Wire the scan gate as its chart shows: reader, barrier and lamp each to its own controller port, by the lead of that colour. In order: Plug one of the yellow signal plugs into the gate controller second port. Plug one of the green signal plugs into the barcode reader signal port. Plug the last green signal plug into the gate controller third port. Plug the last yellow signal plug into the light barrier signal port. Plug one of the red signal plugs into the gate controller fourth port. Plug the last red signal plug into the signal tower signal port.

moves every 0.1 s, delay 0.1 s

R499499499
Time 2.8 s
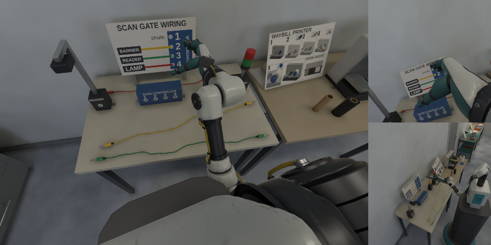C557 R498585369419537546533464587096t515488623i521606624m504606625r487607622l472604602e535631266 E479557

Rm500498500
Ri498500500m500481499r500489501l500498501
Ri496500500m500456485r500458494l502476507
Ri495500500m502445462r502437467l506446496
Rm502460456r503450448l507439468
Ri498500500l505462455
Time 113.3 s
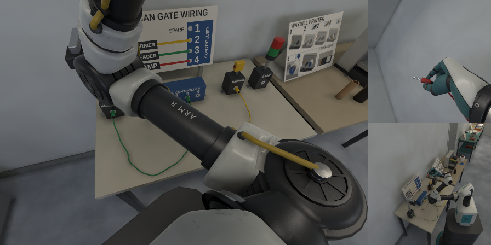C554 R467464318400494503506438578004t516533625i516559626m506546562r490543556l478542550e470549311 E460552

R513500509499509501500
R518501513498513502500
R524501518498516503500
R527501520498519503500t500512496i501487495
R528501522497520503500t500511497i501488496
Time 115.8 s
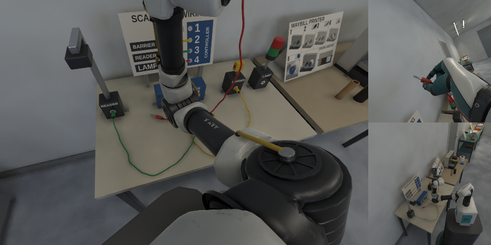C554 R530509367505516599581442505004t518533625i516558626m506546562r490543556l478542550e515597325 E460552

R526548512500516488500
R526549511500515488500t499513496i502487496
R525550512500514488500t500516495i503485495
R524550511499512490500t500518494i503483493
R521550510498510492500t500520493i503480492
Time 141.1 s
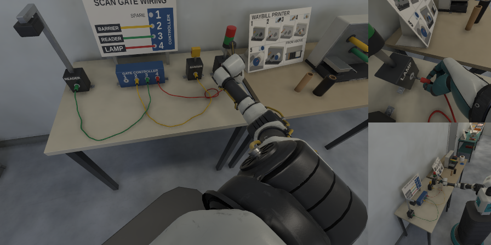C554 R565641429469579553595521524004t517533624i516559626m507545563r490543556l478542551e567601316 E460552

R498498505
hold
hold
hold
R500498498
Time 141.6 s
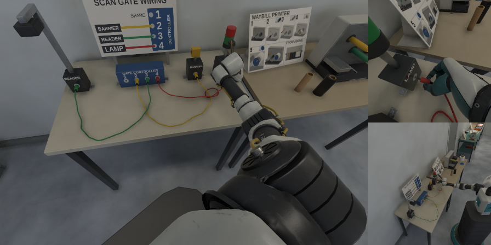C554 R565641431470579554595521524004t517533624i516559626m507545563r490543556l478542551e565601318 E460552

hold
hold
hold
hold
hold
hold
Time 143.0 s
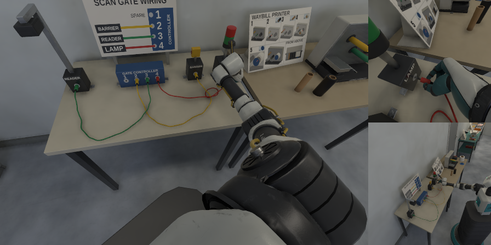C554 R565640432470579554595521524004t516533624i516558625m507545563r490543556l478542551e563601318 E460552

R496497507t500517494r500500499
R495497509t501520493i504479491l500501499
R495497511t502523491i505475488m500500499
R495497511t503526489i505472486
R494496512t505530487i505470484
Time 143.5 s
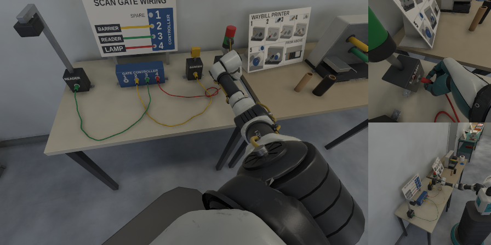C554 R564640436470579553595521523002t513534624i516558625m507545563r490543556l478542551e557600323 E460552

R494497512t507533485i507467483
R494498511t507534483i507466481
hold
Rt506534483
hold
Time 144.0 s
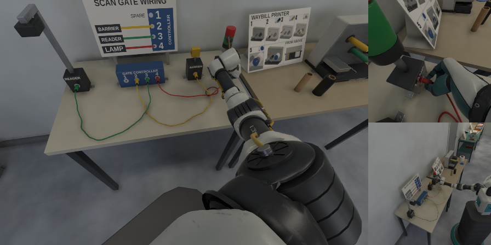C554 R563640439470579553595520523002t513535624i516558625m507545562r490543556l478542551e553598326 E460552

hold
R497498502
R498498499
R499498497
R499498495
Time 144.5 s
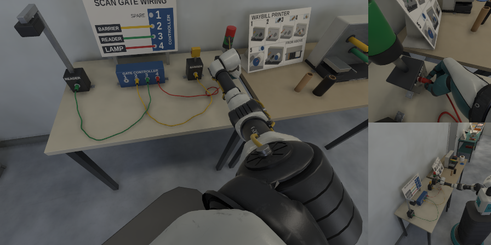C554 R564640437470579553595520523002t514534624i516558625m507545562r490543556l478542551e555599324 E460552

hold
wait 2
Rt501518494i503482493
Rt499500500i500499500
Rt500498500i500502500
Rt500496500i500503500
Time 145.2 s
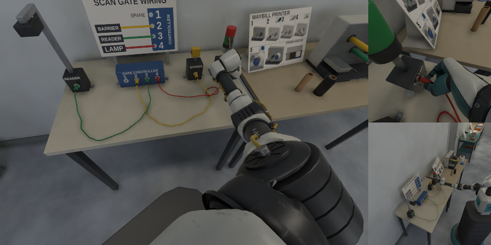C554 R563640437470579554595520523004t515533624i516560626m507545562r490543556l478542551e556600323 E460552

Rt500492500i499507499m500500502r500499502l500499501
Ri499508499m500497504r500497503l501497503
Rt500496500m499500505r500498506l500499504
Ri500502500m499500506r500499504l500499503
Rm500500506r500500503l501499506
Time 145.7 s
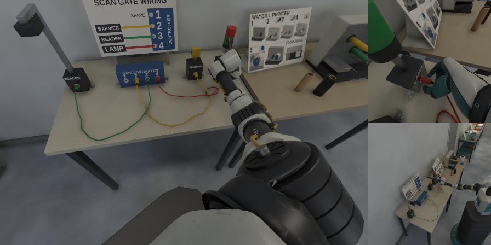C554 R563640437470579554595521524016t515526624i515569625m506544567r490540561l478540554e556600323 E460552

R500498499m500500502r500500502
Rm500500502r500500502
R500498499m500500502r500500502
R500497499m500500502r500500502
Rm500500502r500500502
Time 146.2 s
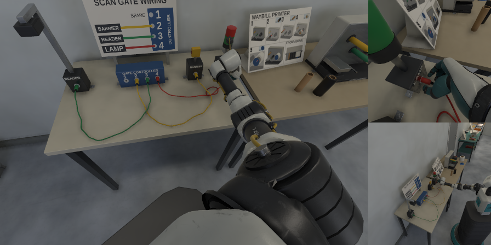C554 R564641437470579554595521524015t515526624i515569625m506543572r490540564l479539559e556599323 E460552

R500494497m500500502
R500491494
R502485489
R504478484498501500500
R505469478496502501500
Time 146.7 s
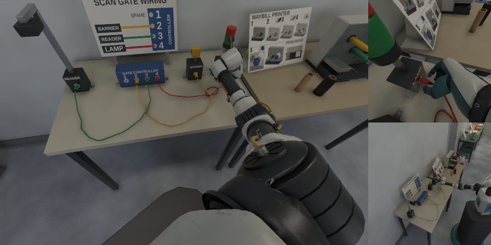C554 R564636433470579553595521523015t515526624i515569625m507543574r490540566l479539559e562599320 E460552

R506460474493504501500
R507457471491504501500
R507458472489505501500
R506465476490504500500
R504475483493503500500
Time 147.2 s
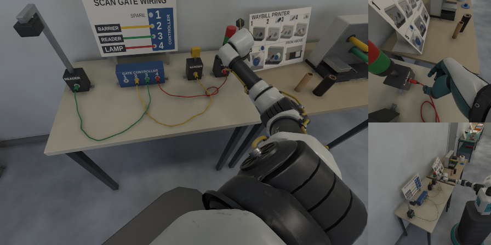C554 R568617421473586544596524512015t515526624i515568625m507543574r490540566l479539559e578588320 E460552

R502485489495502500500
R501492495
hold
hold
hold
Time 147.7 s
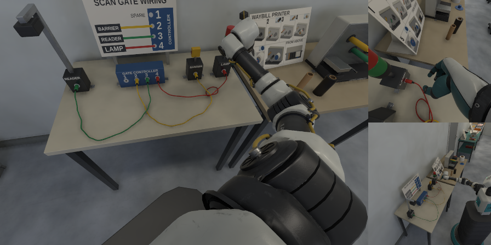C554 R568614418474588541596525510015t515526624i515568625m507543574r490540566l479539559e579586320 E460552

hold
hold
hold
hold
hold
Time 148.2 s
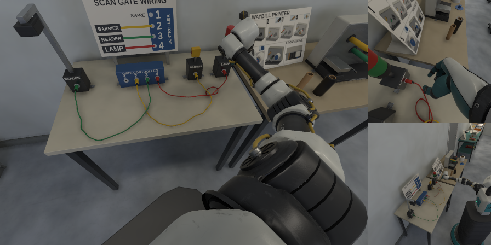C554 R568614418474588541596525510015t515526624i515568625m507543574r490540566l479539559e579586320 E460552

hold
hold
hold
hold
hold
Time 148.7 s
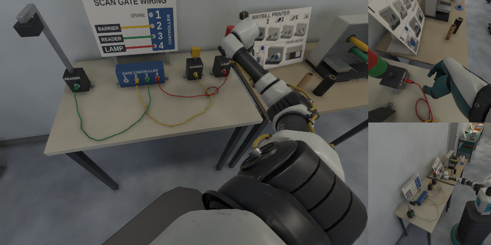C554 R568614418474588541596525510015t515526624i515568625m507543574r490540566l479539559e579586320 E460552

done
